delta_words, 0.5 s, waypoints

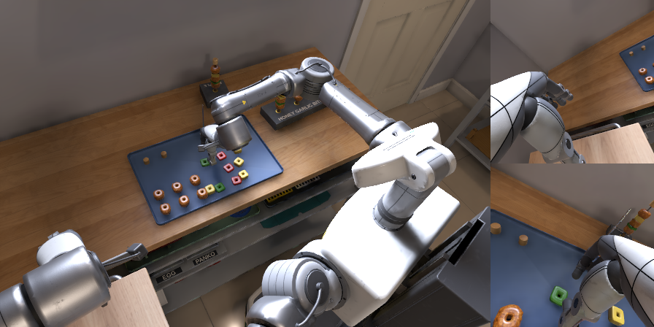R -64 915 704, -14 99 -6, -36 0 93, 20, tips 16 25 122, 17 76 124, 7 47 80, -11 43 71. L -239 643 223, 0 100 0, 69 0 -72, 104, tips 9 10 133, 25 -112 135, 6 -113 135, -11 -113 131. Camera 967, 5 80 59, 100 -6 0

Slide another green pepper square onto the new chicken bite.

R left 7 down 47 ccw 1 open 1t500500500i500500500m500500500r500500499 L right 0
